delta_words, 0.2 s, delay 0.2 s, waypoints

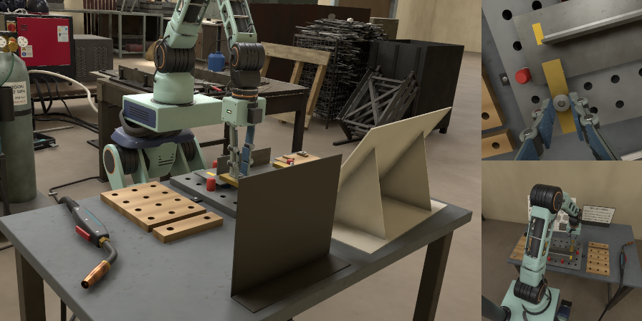R 24 403 1187, 0 100 0, 74 0 67, 25. Base. Camera 488, 2 31 95, 100 -7 0

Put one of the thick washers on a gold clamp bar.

R down 6 tipaway 0 close 24 B500500500
